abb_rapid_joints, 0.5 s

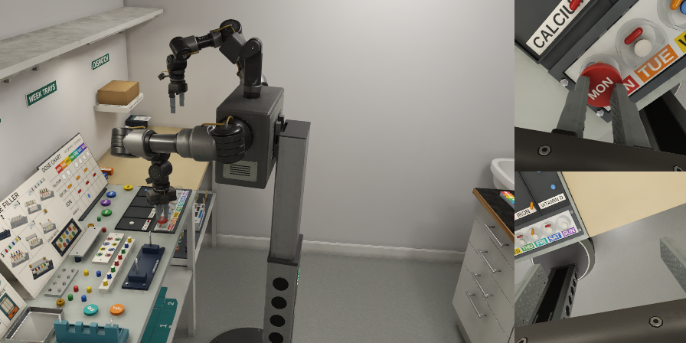R joints -34 136 29 103 -66 32 135, 482 -446 1289, 0 0 -100, 0 -100 0, 110. L joints 82 -6 -118 95 -64 -10 -39, 401 -9 955, 1 0 -100, -75 -66 0, 22. Torso joints 924. Base. Camera -251 1592 1932, 15 -90 -41, -98 -19 5
T_ROB_R: MoveAbsJ [-34.5,135.7,28.8,103.2,-65.9,31.7,135.1], vmax, fine, tool0;
T_ROB_R: g_MoveTo 110.0;
T_ROB_L: MoveAbsJ [82.3,-5.6,-117.7,94.9,-63.7,-10.0,-38.8], vmax, fine, tool0;
T_ROB_L: g_MoveTo 22.0;
Set_torso [924.3];
Set_base [0.0,0.0,0.0];

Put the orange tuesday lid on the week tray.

T_ROB_R: MoveAbsJ [-34.8,136.1,28.8,102.4,-65.9,32.1,134.7], vmax, fine, tool0;
T_ROB_L: MoveAbsJ [82.4,-5.3,-117.6,95.0,-63.8,-9.9,-38.9], vmax, fine, tool0;
Set_torso [922.5];
Set_base [0.1,0.0,0.0];
